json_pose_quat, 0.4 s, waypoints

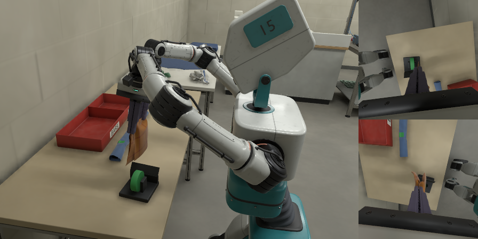R 486 -67 287, 14 12 -98, -99 1 -14, 2. L 487 53 287, 14 7 -99, 99 -1 14, 2. Base. Camera 161 955 770, 16 -89 -42, -98 -20 5
{"right": {"position": [0.486, -0.067, 0.287], "rotation": [0.092, -0.704, 0.704, -0.007], "gripper": 0.002}, "left": {"position": [0.487, 0.053, 0.287], "rotation": [0.024, 0.706, 0.704, 0.074], "gripper": 0.002}, "base": [0.000, 0.000, 0.000]}

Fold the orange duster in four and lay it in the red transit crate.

{"right": {"position": [0.486, -0.068, 0.287], "gripper": 0.000}, "left": {"position": [0.487, 0.052, 0.287], "rotation": [0.024, 0.706, 0.704, 0.075], "gripper": 0.000}, "base": [0.000, 0.000, -0.126]}
